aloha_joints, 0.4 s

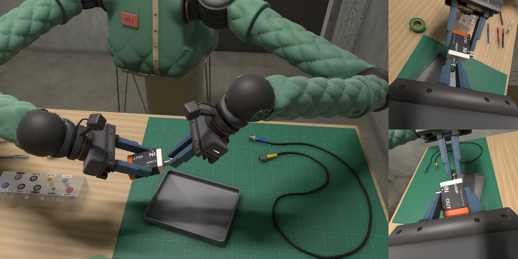R joints 83 17 -75 89 -53 60 -52, 733 246 144, -36 79 -50, 91 41 0, 49. L joints 64 67 -46 114 -73 73 -20, 716 309 154, 23 -64 -73, -91 -41 7, 12. Torso joints 460. Camera 1206 494 725, -70 -21 -68, -28 96 0
[1.122, 1.169, -0.808, 1.996, -1.269, 1.267, -0.356, 0.11, 1.450, 0.300, -1.313, 1.548, -0.927, 1.049, -0.910, 0.45, 0.460]

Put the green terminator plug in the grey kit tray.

[1.118, 1.170, -0.803, 1.963, -1.193, 1.301, -0.324, 0.00, 1.450, 0.302, -1.313, 1.549, -0.929, 1.045, -0.908, 0.36, 0.460]
